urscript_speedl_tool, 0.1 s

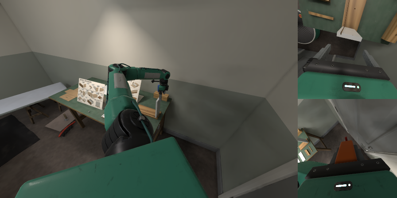R 355 51 -319, 40 83 39, 55 12 -82, 42. L 122 528 736, 1 100 0, 40 0 91, 106. Base. Head 72 37. Camera 808, 0 61 80, 100 0 0

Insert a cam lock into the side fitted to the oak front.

speedl(in_tool([0.004, -0.009, 0.002, 0.00, 0.00, 0.00]), a=5) # right
rq_move(180) # right
speedl(in_tool([0.004, 0.009, 0.008, 0.00, 0.00, 0.00]), a=5) # left
rq_move(10) # left
set_base([0.026, 0.115, 0.38])
set_head([0.00, 0.00])
